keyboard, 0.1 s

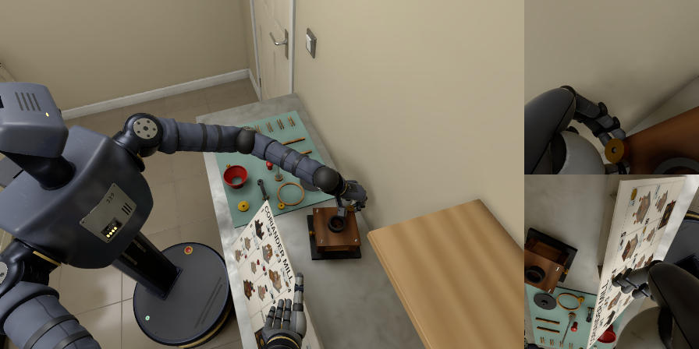R 26 645 147, 17 24 96, -10 97 -23, 96, tips 15 -12 123, 21 106 124, 4 106 125, -13 107 122, -28 104 102. L 242 907 481, 1 100 1, -98 1 -18, 20, tips 15 -28 125, 24 -62 126, 6 -63 126, -10 -40 66, -21 -39 60. Base. Camera 1019, -6 82 57, 100 7 0

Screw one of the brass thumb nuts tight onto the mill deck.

L> x18 thumb 1 -12 -5 index -1 7 -2 middle 0 5 -2 ring 0 0 -1 little 1 1 -2
